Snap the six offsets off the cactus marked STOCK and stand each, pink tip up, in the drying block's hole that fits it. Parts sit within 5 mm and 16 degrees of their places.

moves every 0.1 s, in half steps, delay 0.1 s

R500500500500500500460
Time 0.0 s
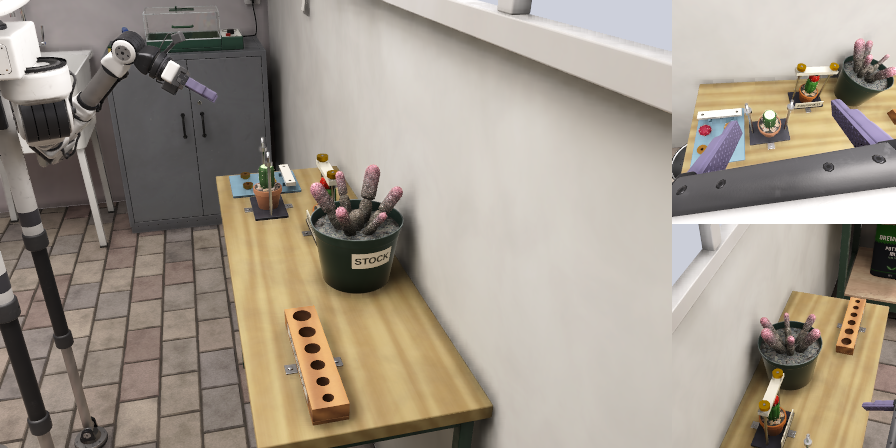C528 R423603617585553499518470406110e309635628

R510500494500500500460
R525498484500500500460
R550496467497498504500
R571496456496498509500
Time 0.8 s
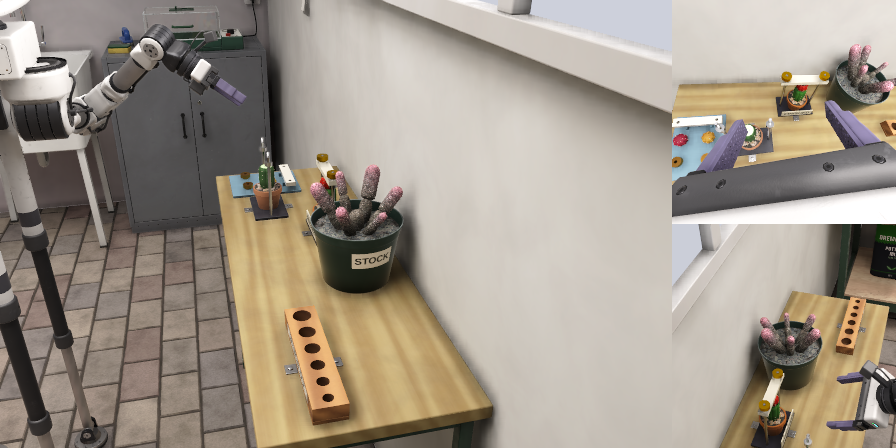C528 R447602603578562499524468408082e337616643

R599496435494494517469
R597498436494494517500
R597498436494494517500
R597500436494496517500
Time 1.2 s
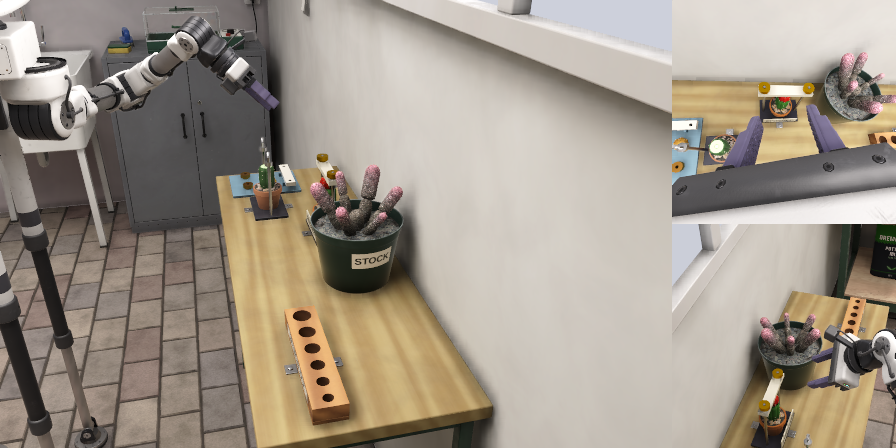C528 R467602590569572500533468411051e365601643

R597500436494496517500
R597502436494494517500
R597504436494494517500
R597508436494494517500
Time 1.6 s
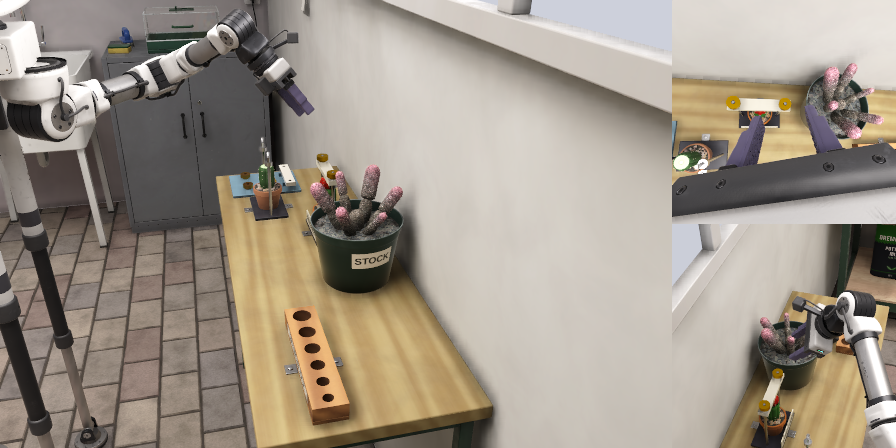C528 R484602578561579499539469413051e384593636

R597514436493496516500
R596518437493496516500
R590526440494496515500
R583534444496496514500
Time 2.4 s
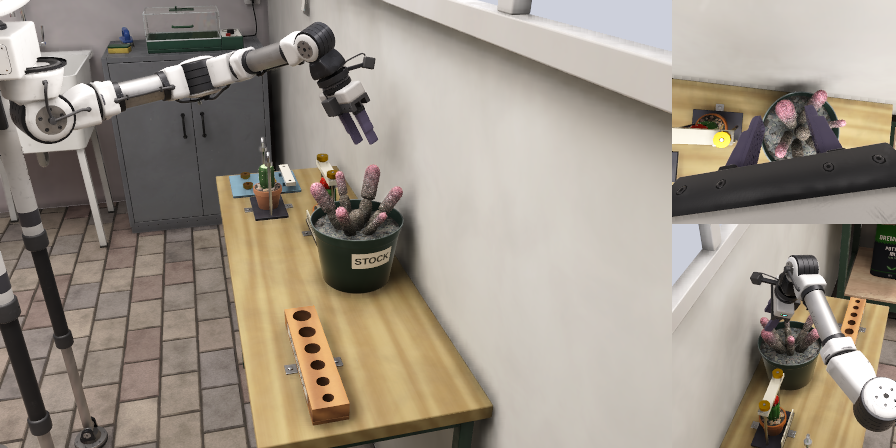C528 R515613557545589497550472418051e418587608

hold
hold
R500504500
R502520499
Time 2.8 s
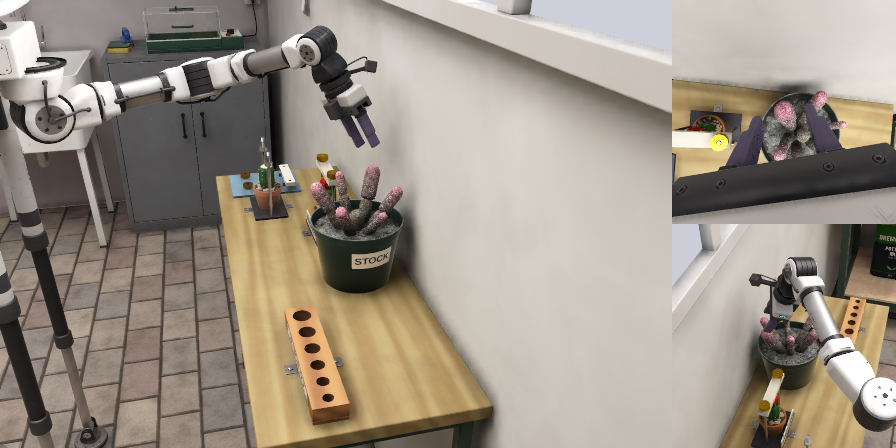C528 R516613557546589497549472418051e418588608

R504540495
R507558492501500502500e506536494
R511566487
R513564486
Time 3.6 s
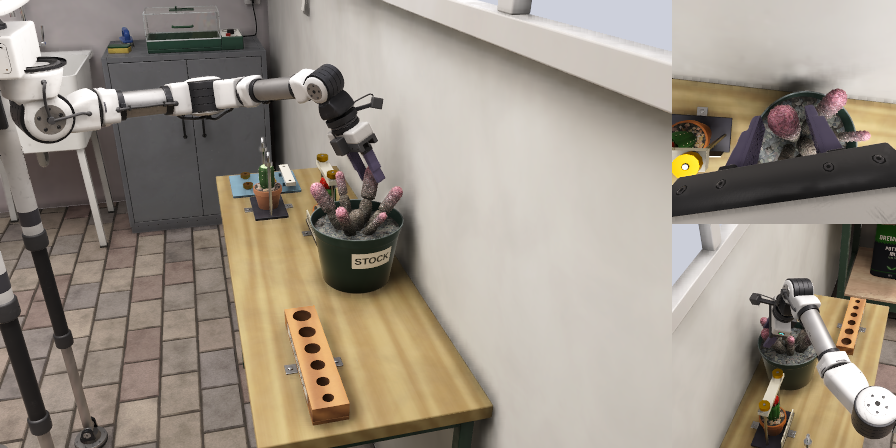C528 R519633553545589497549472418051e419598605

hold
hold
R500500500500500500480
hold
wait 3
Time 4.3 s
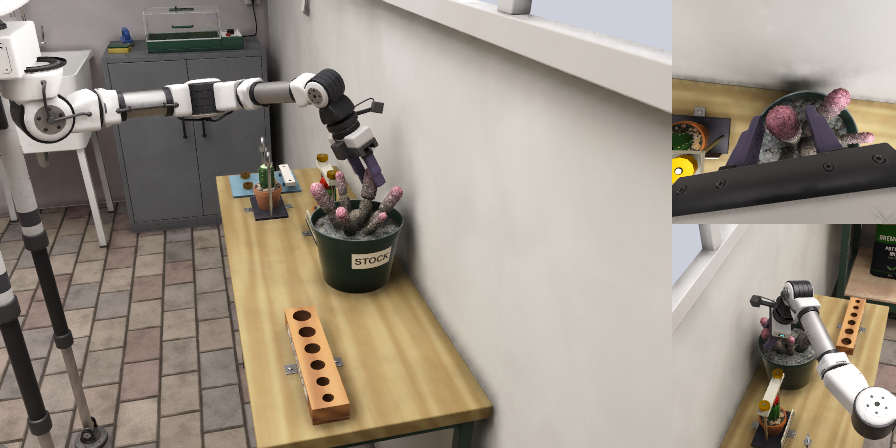C528 R519634553545589497549472418045e420599605

hold
R500500500500498500500
R501498502502490503500
R499498503505482509500
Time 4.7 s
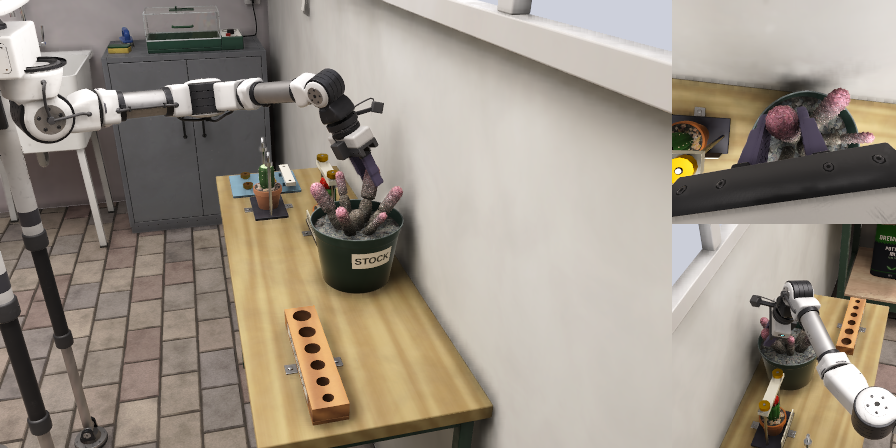C528 R519634553545589498550472418033e420598604

R499496503504476511500
R499494503504476511497
R499492503505482509500
R499494503503490505500
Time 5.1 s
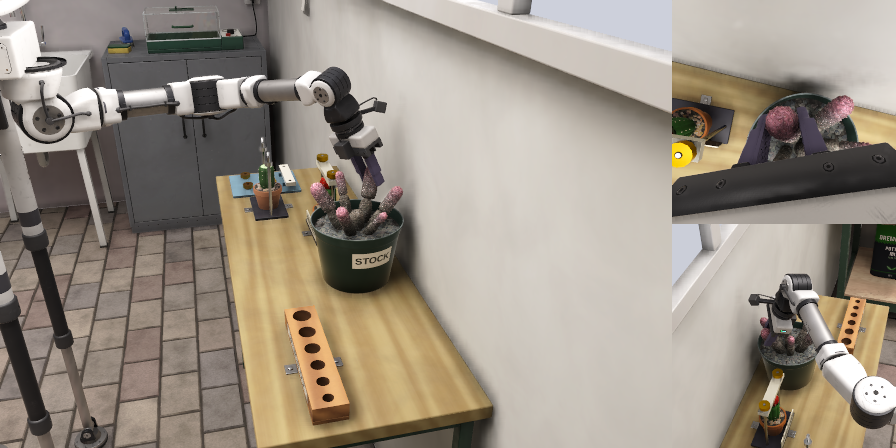C528 R519633554538592507564479426032e423595599

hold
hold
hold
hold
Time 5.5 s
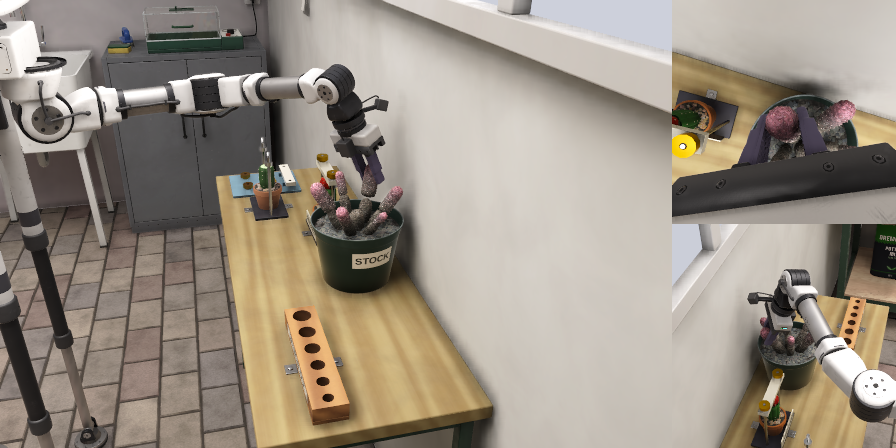C528 R519633554536593509566481428032e424594598

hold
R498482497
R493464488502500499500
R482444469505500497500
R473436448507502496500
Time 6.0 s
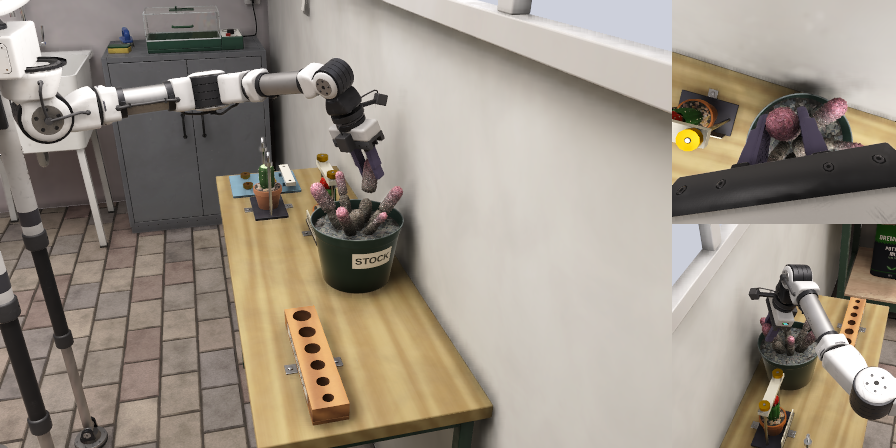C528 R517627551537592510566481427033e424591598

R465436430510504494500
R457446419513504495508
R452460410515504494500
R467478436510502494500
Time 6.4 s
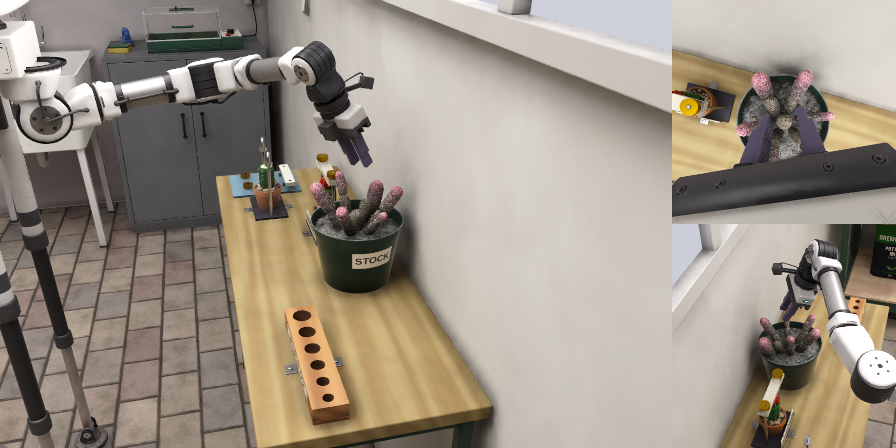C528 R509615536541589517563485424030e426583592

hold
hold
R502500503500500500519
R506498510
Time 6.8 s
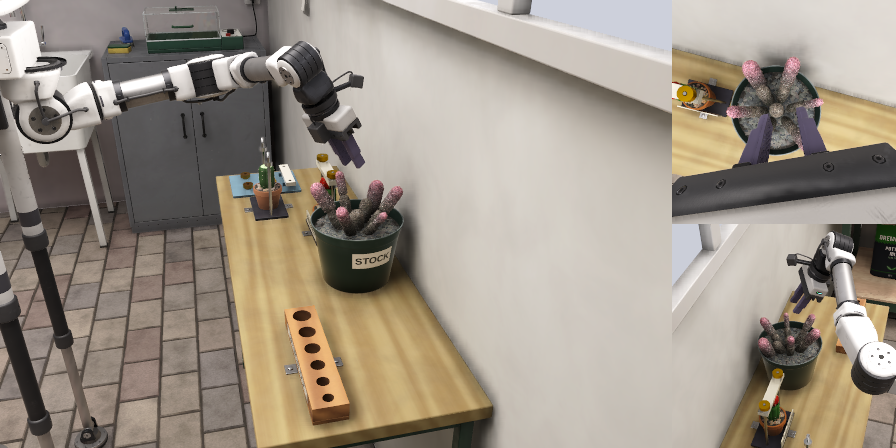C528 R508614533543588518563485424045e427582590

R515496526501498502500
R525496548502492503500
R532498562506488506500
R536510574509482511500
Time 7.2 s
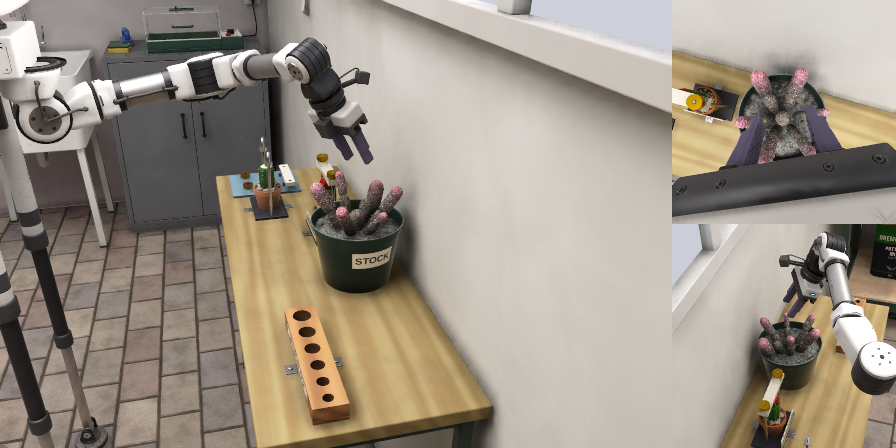C528 R511614539541589521566487426050e426582591

R537526575511478515500
R531544560510478513500
R523556542509484509500
R513552523505492504500
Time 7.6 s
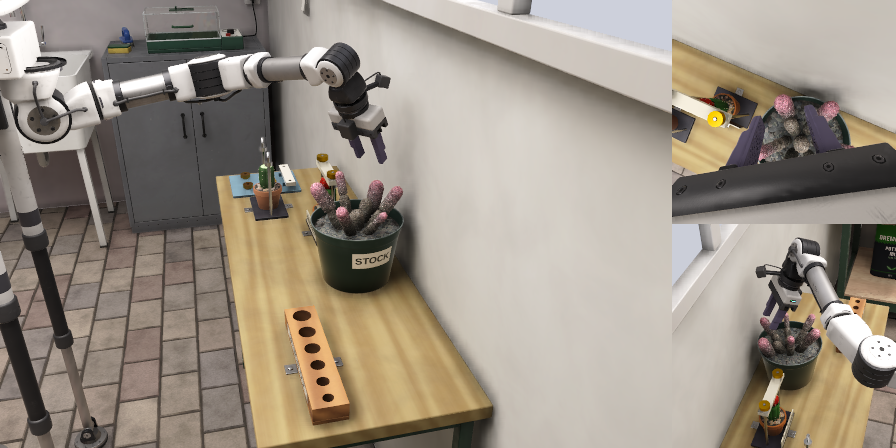C528 R518621553528590533577499436050e429583585

R507540512503496501500
R503520505
R500508500
hold
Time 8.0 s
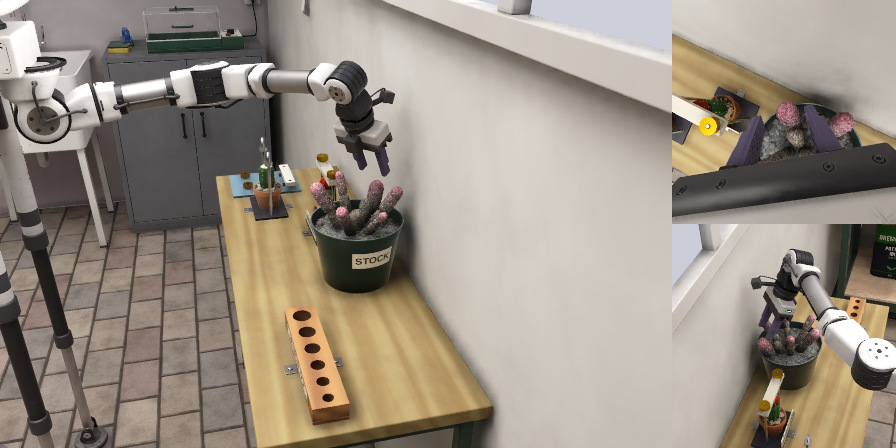C528 R519627555527590534578500437050e429585585

hold
R502514503497500499500
R505530504496500500500
R507546508
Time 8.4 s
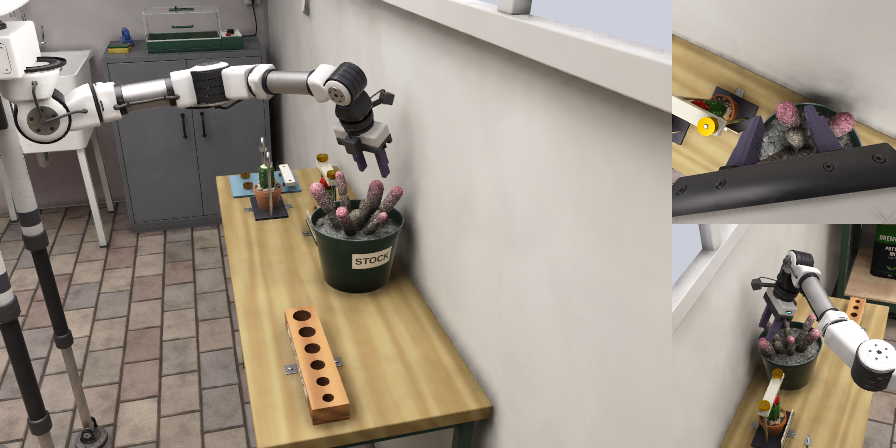C528 R519628555527590533578499437050e429585586

R506550506497500499500
R506548506
R506542506
R504532503
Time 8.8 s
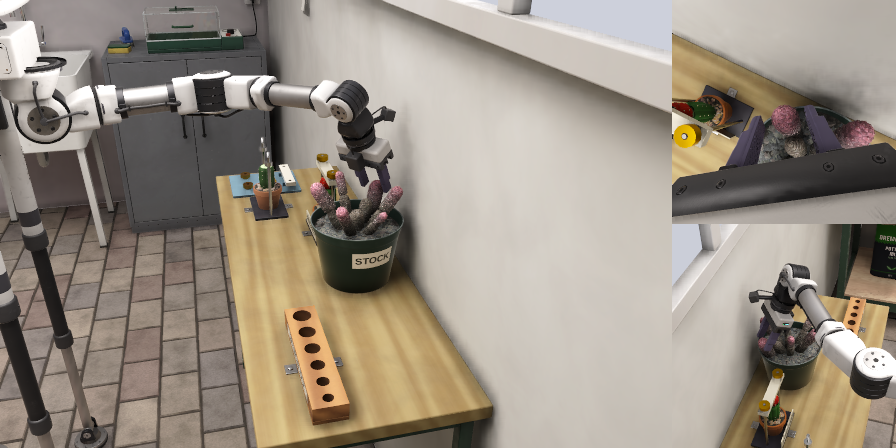C528 R521638556528591532578498438050e429590587

R501524502
R501510502
hold
R500500500
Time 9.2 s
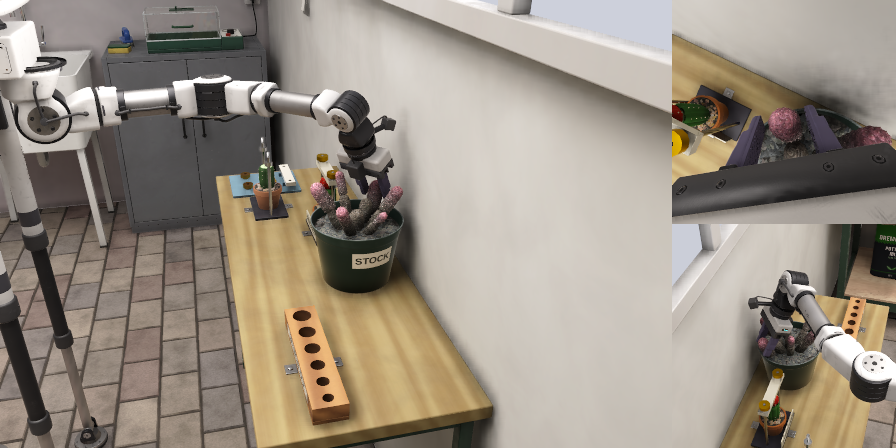C528 R521642557528591532578498437050e429593587

R500500500500500500497
hold
R500500500500500500496
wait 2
R500500500500500500497
hold
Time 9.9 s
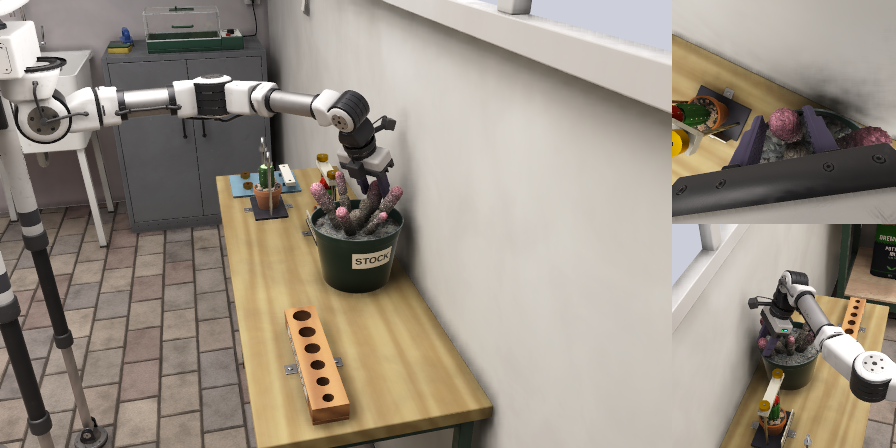C528 R521642557528591532578498437046e429593587

R500500500500500500497
hold
R500500500500500500497
hold
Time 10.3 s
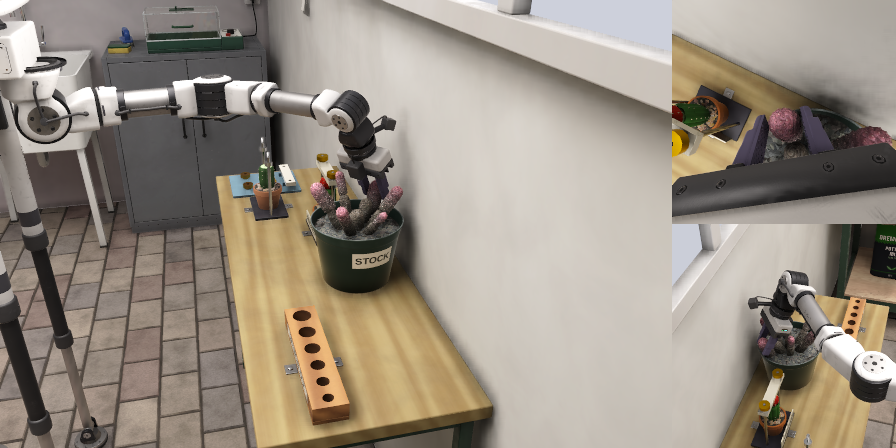C528 R521642557528591532578498437037e429593587

R500500500500500500497
hold
R500500500500500500497
hold
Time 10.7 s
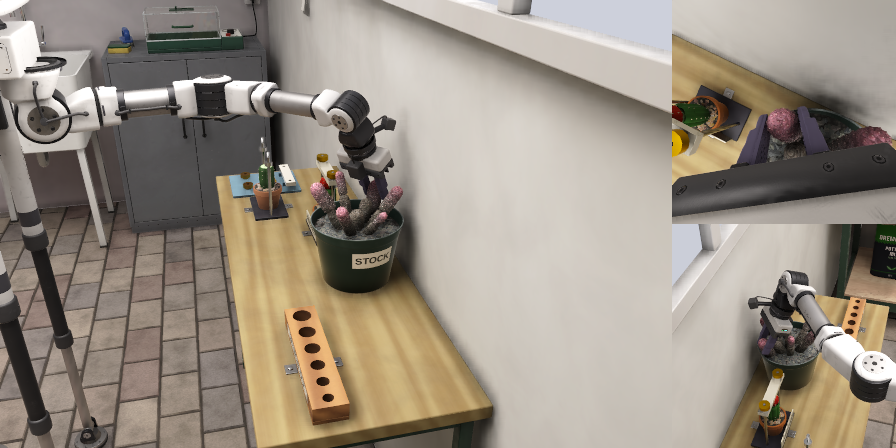C528 R521642557528591532578498437033e429593587

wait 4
R500496500
R501490502
R503480505
R506474506
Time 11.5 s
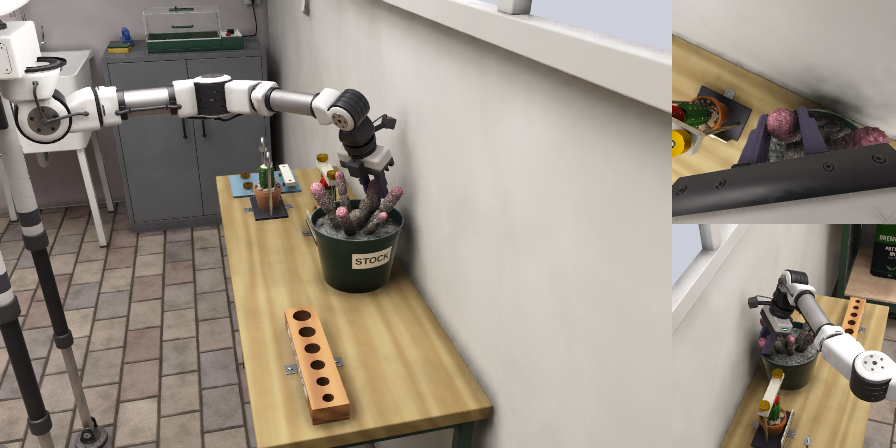C528 R521640557528591532578498437033e429592587

R505480504
hold
R500498500
hold
R498496501
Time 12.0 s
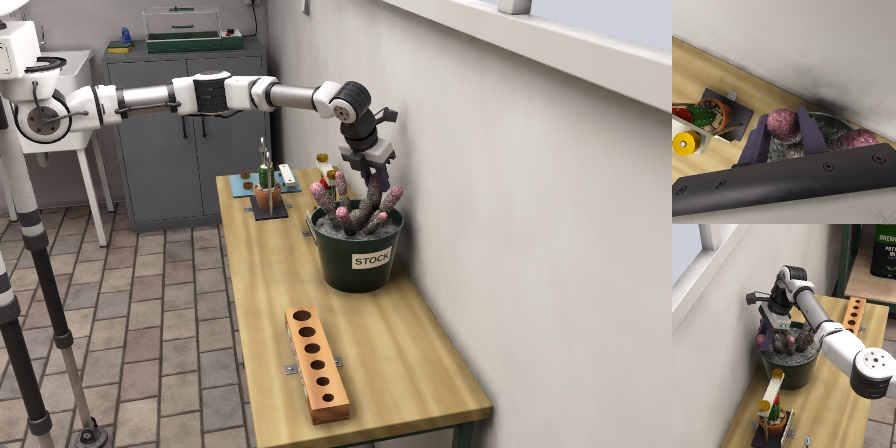C528 R522638558528591532578498437033e429591587

R498482501
R496464500
R487440489502502499500
R477424471505504497500
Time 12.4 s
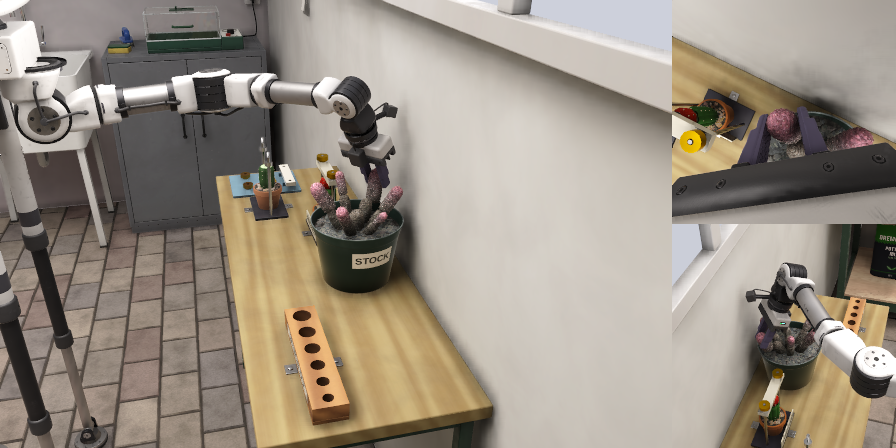C528 R521633558528591532578498437033e429587587

R469420449506508494500
R462426432506510494500
R456440421506510494500
R452452414506508494500
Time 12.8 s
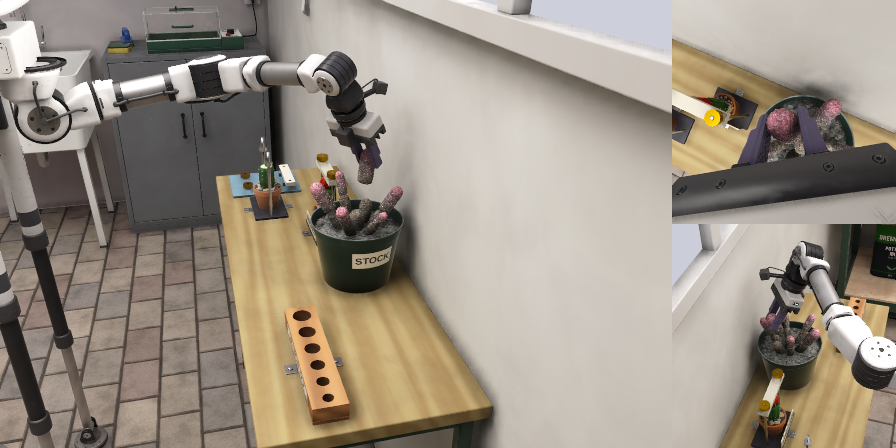C528 R515618547533588534574498433033e428579586

R451470408506508494500e504468470
R451484404506510494500e506470465
R450502402506510494500e506478462
R450514402506510494500e507476455
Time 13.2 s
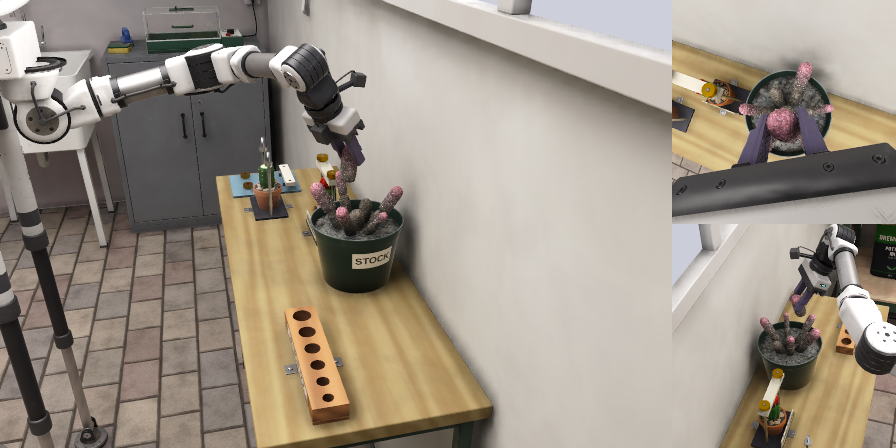C528 R506612531538585535570498429033e429575581

R453530407506508494500e508482452
R455540411506508494500
R458554416506508494500
R460564419506510494500
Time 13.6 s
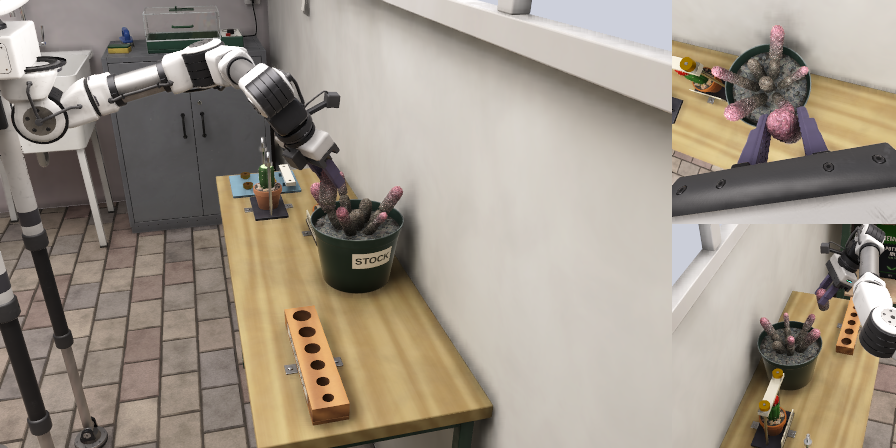C528 R495619510545581537565498424033e431573569

R464574426506510494500
R467580433506510494500
R472588442506510494500
R477592451506508494500
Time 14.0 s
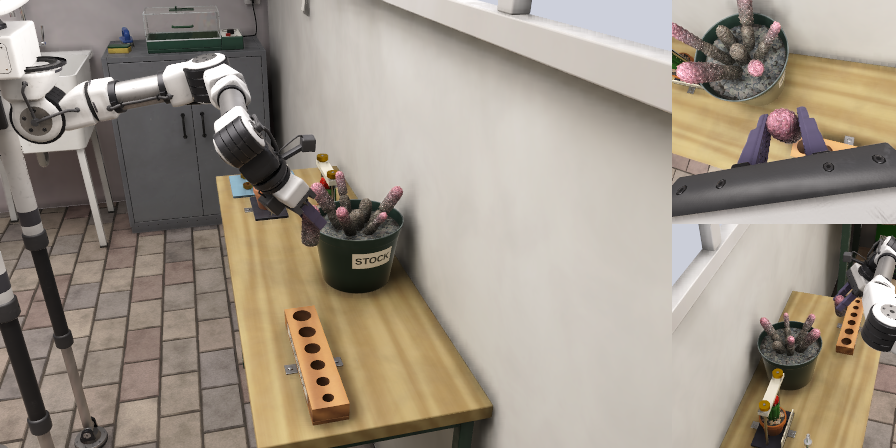C528 R488634495551578537560499420033e434580559

R481592462504508495500
R487588473504506495500
R492572486503504496500
R496554493
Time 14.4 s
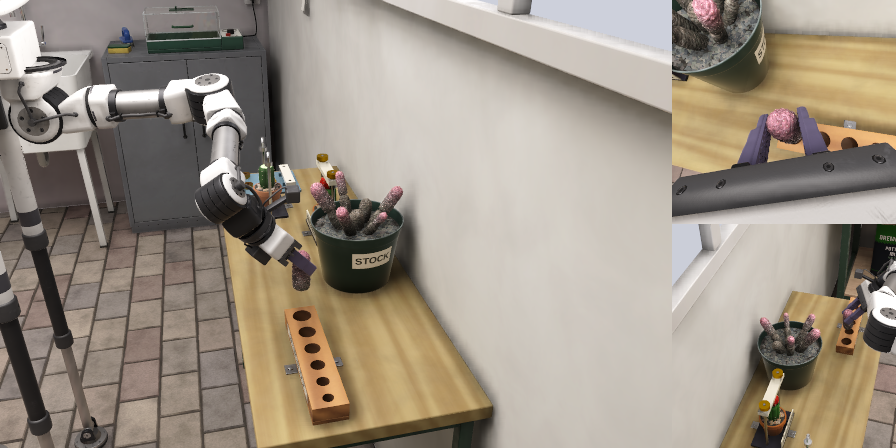C528 R484652488556574537556500417033e435589553

R499528498
hold
hold
hold
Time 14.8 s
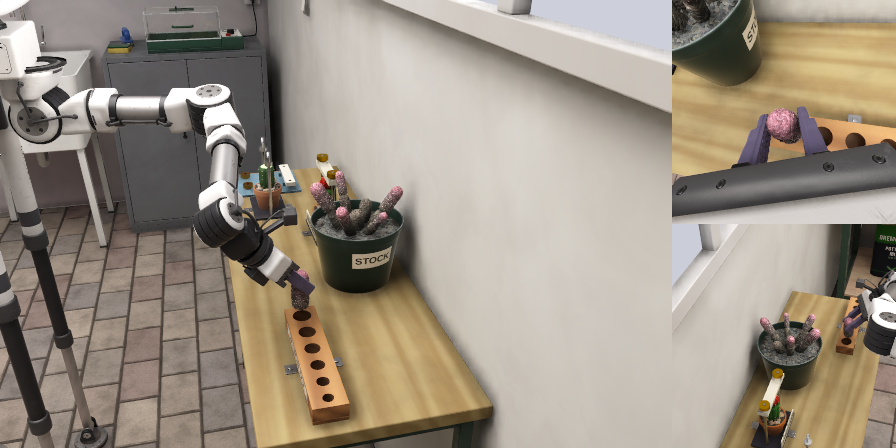C528 R484658488556574537555500417033e435591552

R502510503503500498500
R501522506509500495500
R501536506509500495500
R501540502
R501540502
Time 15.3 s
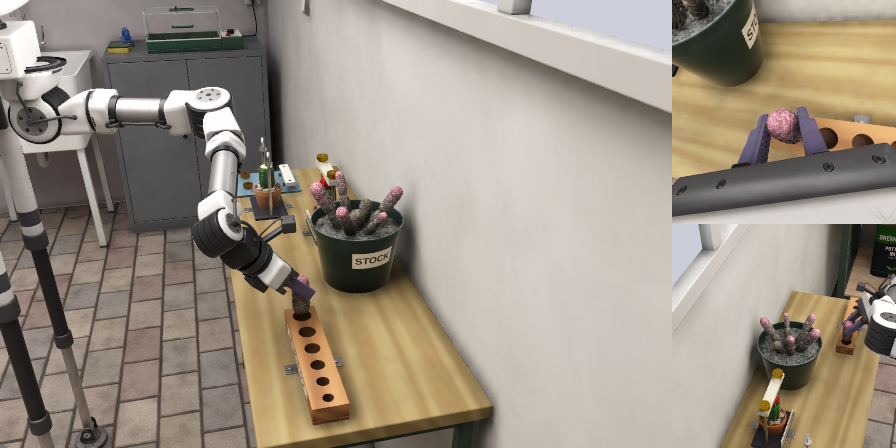C528 R484663489558571540555502417033e435594550

R500534500
R500526500
R500520500
R500512500
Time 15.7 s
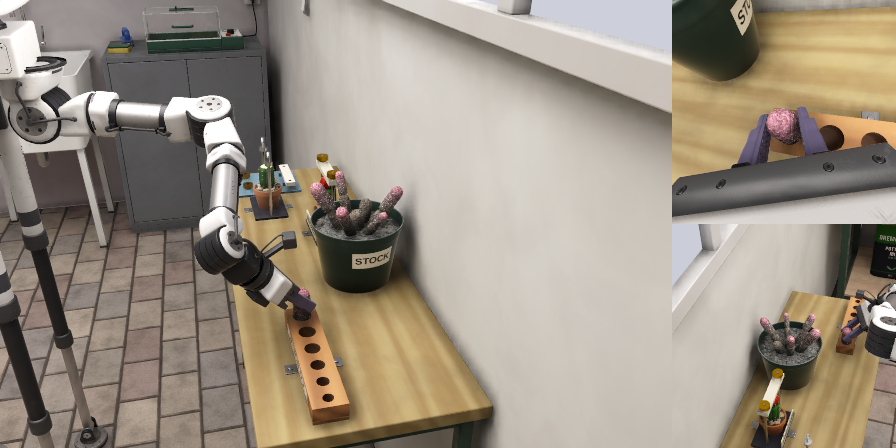C528 R484669489558571540555502417033e434597549

hold
hold
R500500500
hold
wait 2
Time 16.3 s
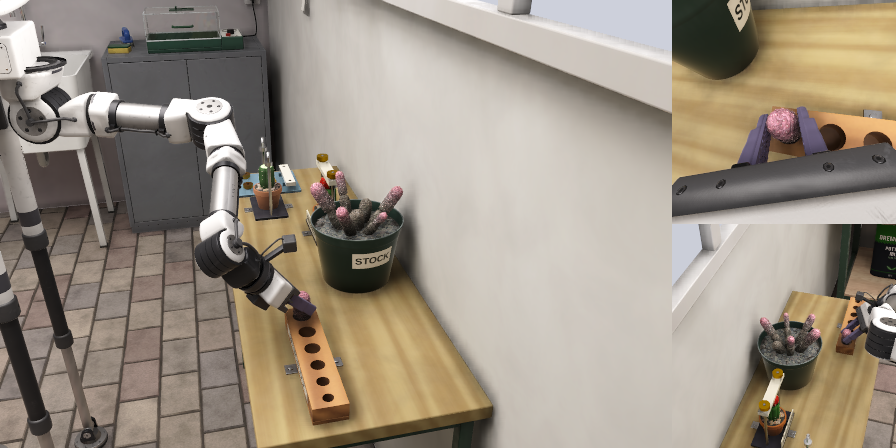C528 R484670489558571540555502417033e434598549

R500500500500500500514
hold
hold
hold
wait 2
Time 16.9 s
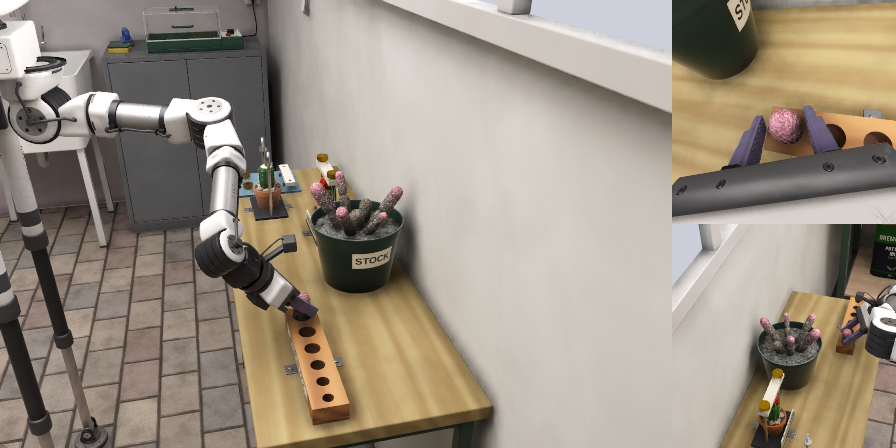C528 R484670489558571540555502417047e434598549

R499492498
R495476498500502500500
R491450500500508500500
R486424508501516502500
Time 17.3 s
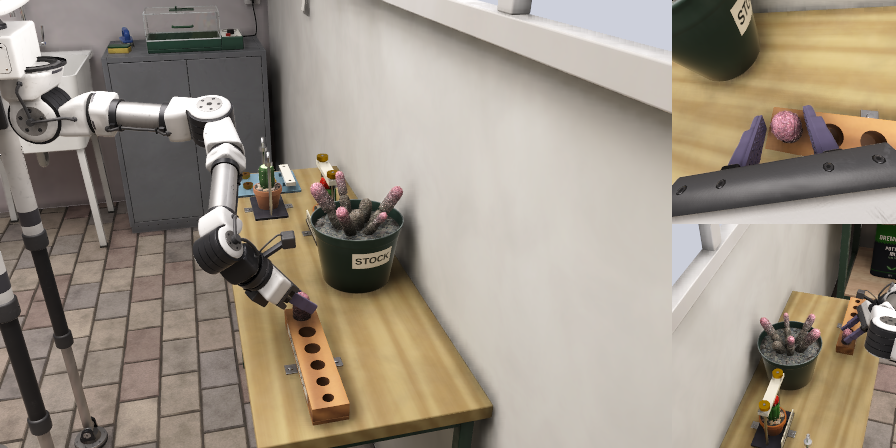C528 R483665488559571539553502415047e435595550

R486406519502522503500
R487400535503530505500
R490402551503534505500
R492410568503534505500
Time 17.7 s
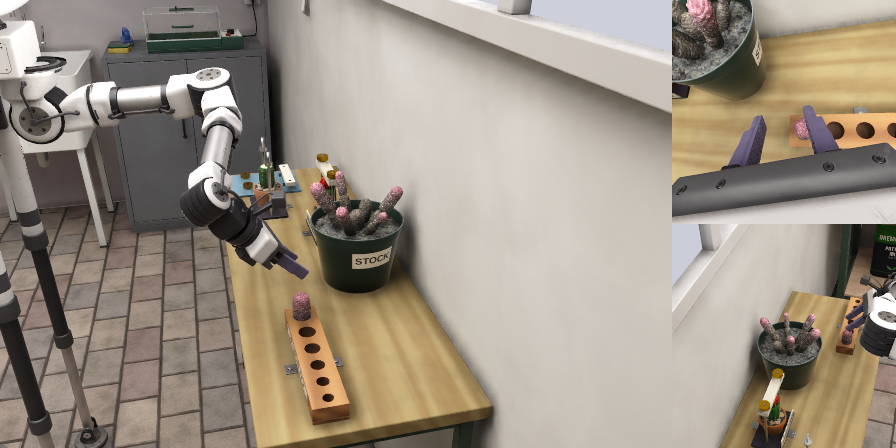C528 R481646495563572528536505407047e433581566

R494420579503534505500
R497428589503534505500
R500436594501534506500
R502444598501534506500
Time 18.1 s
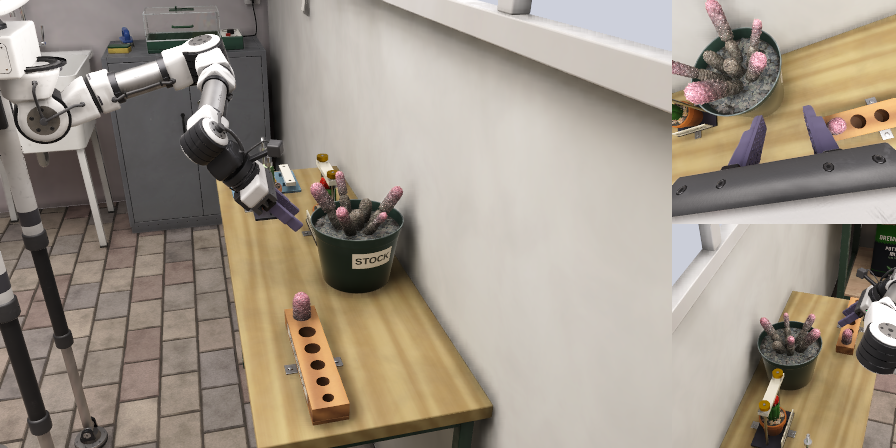C528 R480630512565575513512507401047e423570592

R504452598503532505500
R508460596502528503500
R511472585501522502500e430492580
R514492561501512502500e453498551
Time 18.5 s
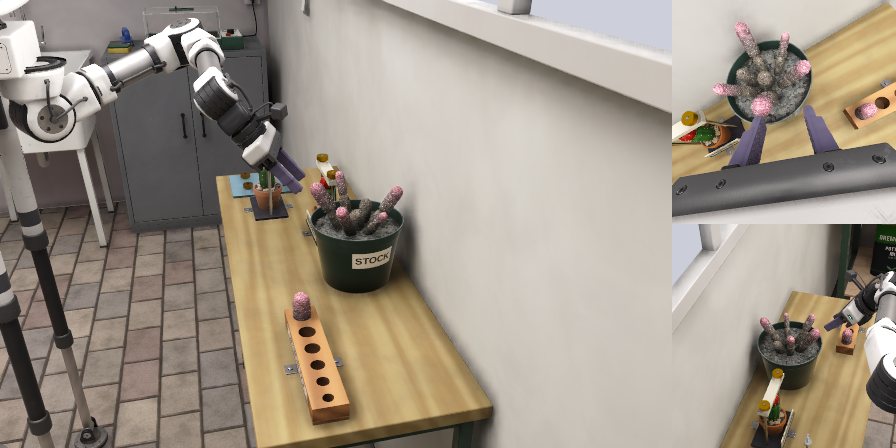C528 R481622531565576501492508401047e408566613

R515504535
R511506515
R503502505500500500500
hold
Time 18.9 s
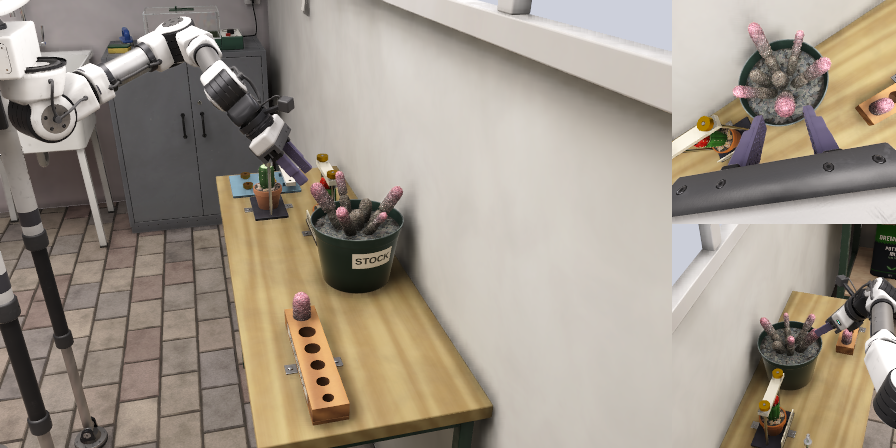C528 R483623536564577500490508401047e405567616

hold
R509514500
R518528499
R525538500
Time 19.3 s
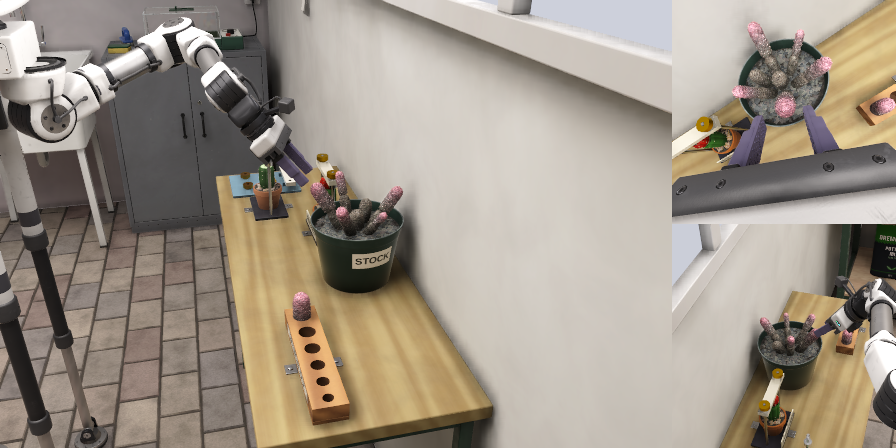C528 R484624536564577500490508401047e405567616

R530540500
R528540501
R526534502
R519526501
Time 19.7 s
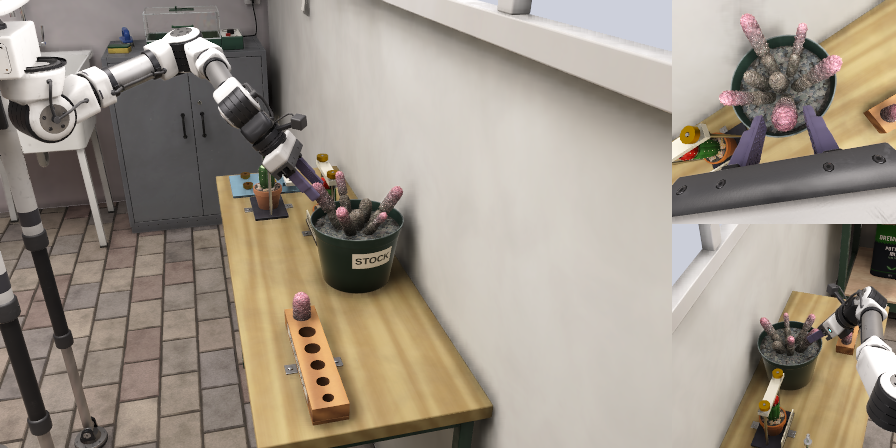C528 R490633536564577500490508401047e409573615

R513518499
R506510499
hold
hold
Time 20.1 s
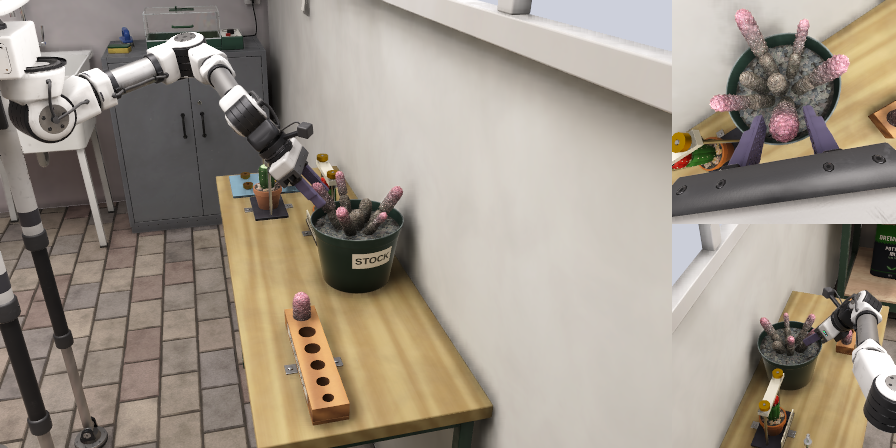C528 R492636536564577499489508401047e410575614

R500500500500500500481
hold
hold
hold
hold
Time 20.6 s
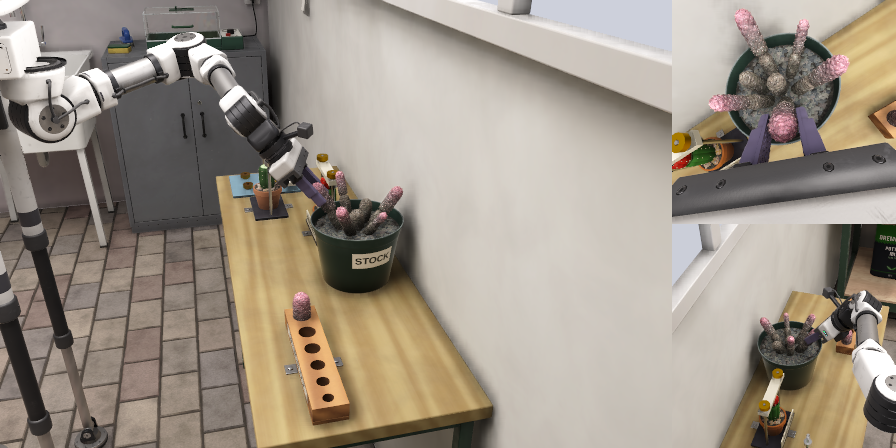C528 R492636536564577499489508401029e410575614

R500498500504508500500
R500498500510518501500
R498496501514524501500
R497494499514524501497
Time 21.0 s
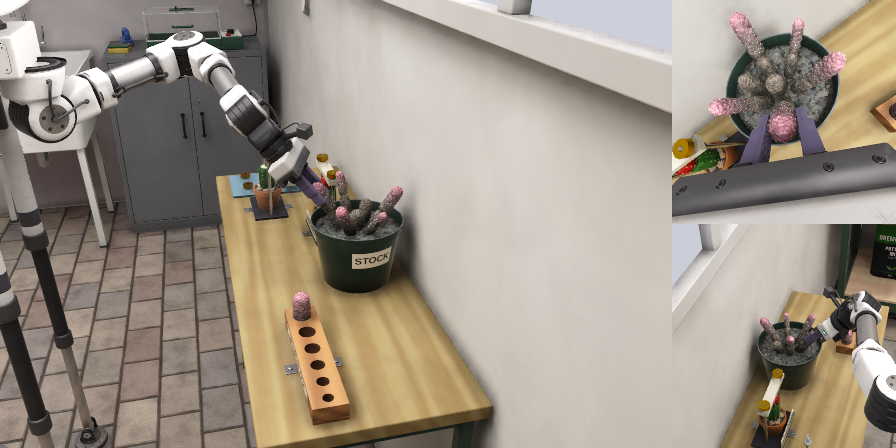C528 R492635536564577497480514403029e410574614

R496494500511518499500
R497494499506510499500
hold
R499498498
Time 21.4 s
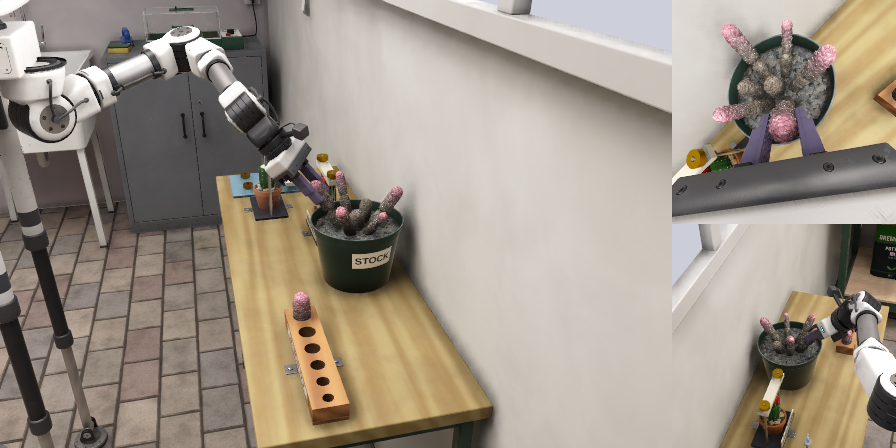C528 R491634536564577496471519406029e409572615

hold
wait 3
R498480497501502502500
R497458490
R502432474501504506500
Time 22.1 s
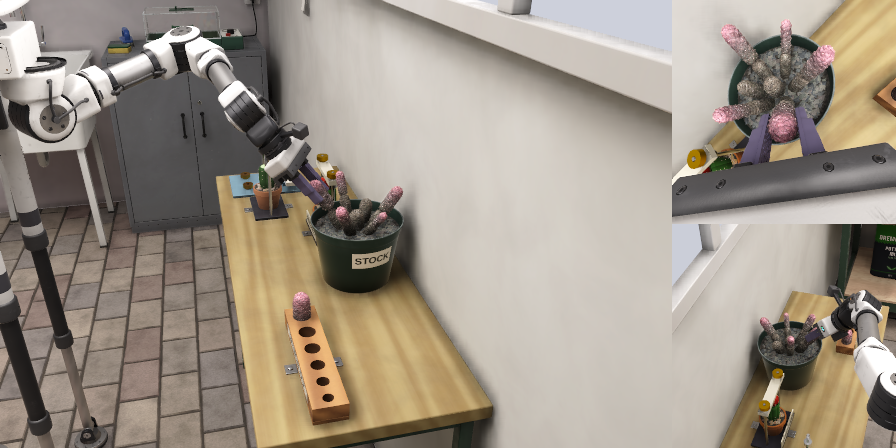C528 R491633535563577496471519406029e409571615

R508422452500508512500
R516420429502510515500e539486446
R517432412501512518500e552498430
R516456397502512520500e559500412
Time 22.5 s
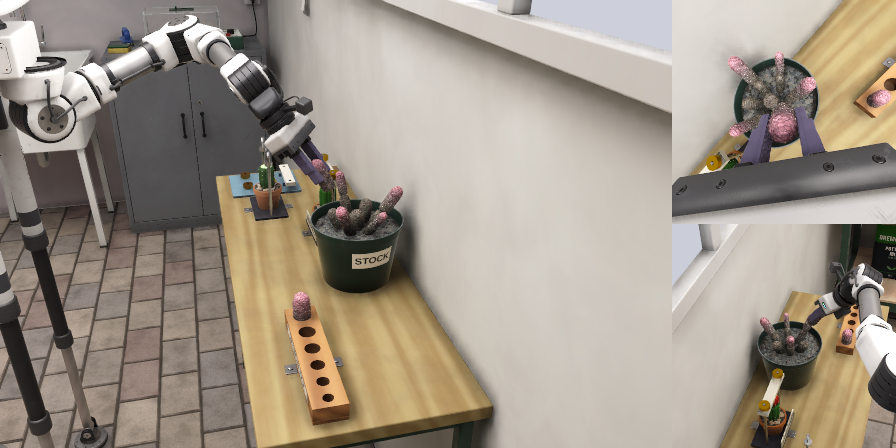C528 R493617525556582493464517408029e415566604

R511480388502512520500
R502510384504514519500
R495536388504514519500
R489560398502512520500
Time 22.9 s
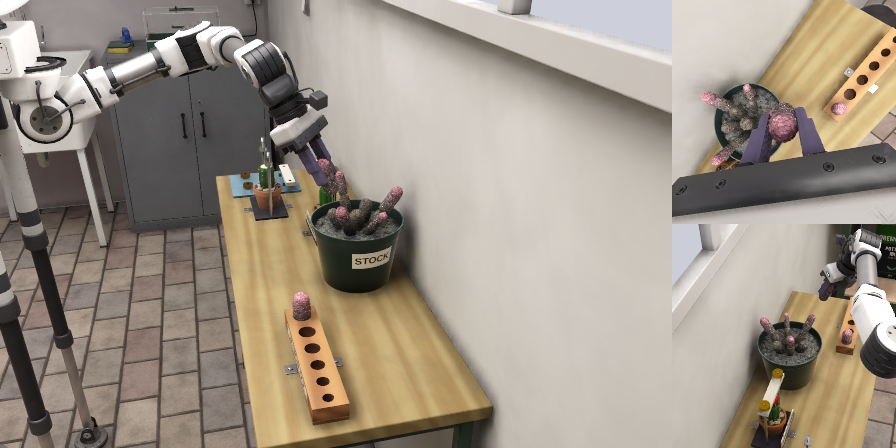C528 R494614502543590491454513412029e426567584

R483576409502512520500
R478590423502512520500
R475598431503514517500
R478604444503514517500
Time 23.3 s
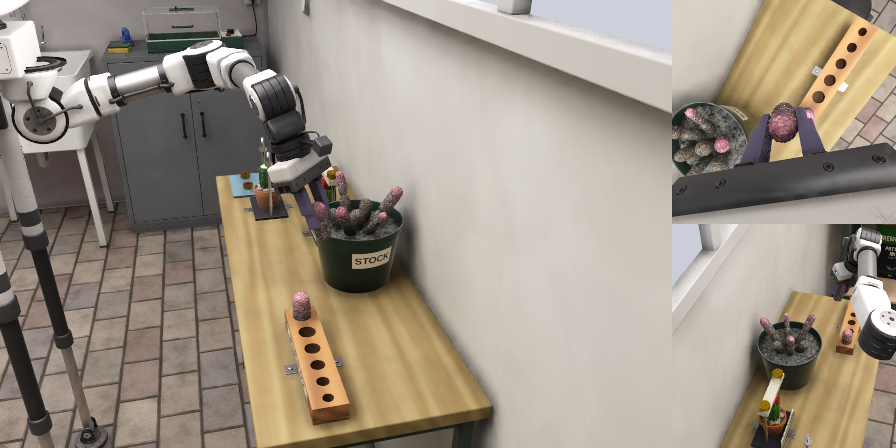C528 R491631484529595489445507417029e432576570

R478608453502512520500
R481608465501510518500
R483602473501510513500
R489582485502506508500
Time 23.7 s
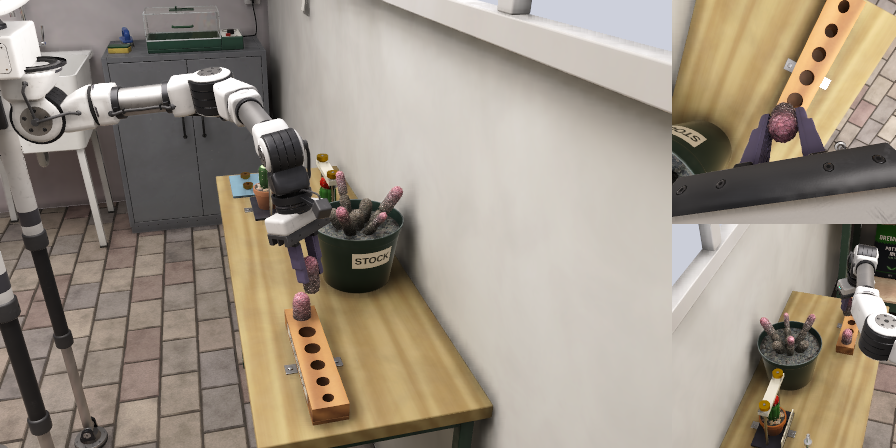C528 R486652475516598489438501422029e434589561

R494560494
R499530498
R500510500498500501500
hold
